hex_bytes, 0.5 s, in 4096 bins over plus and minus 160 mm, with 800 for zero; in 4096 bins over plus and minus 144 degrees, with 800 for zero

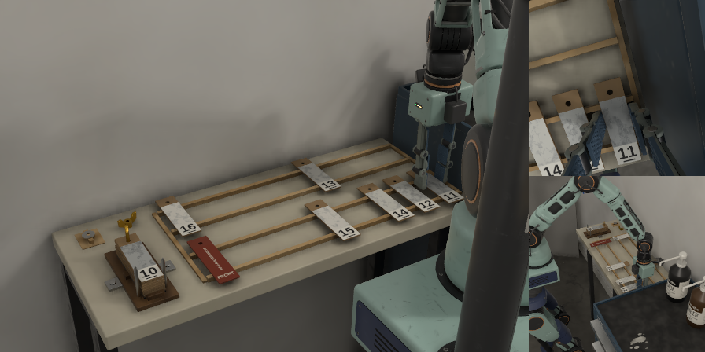R 307 708 1183, 1 100 0, 88 0 47, 36. Base. Camera 738, 0 51 86, 100 1 0

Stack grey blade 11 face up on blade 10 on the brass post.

8007D776A800800800CF7800800800
